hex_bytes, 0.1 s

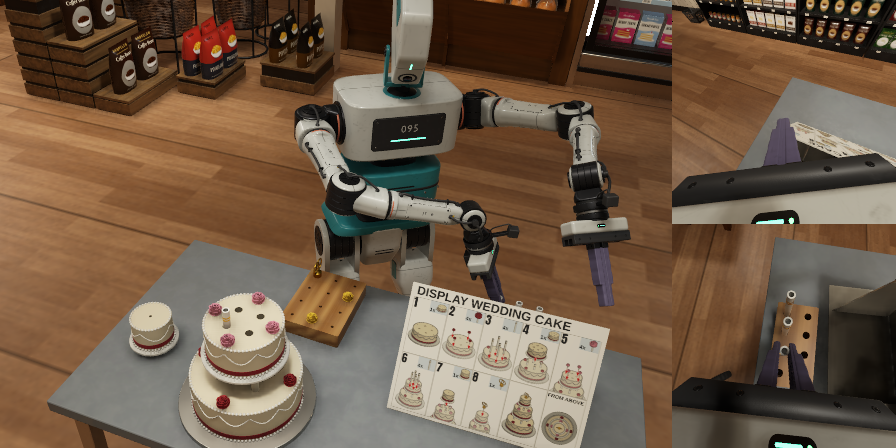R 453 1062 1156, 40 90 -15, -36 0 -93, 15. L 586 848 937, 13 71 -69, -98 -3 -21, 0. Base. Camera 1979, 2 59 81, 100 -4 0

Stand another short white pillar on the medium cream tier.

84180E736800800800EFA800800800800800800FFF800800800
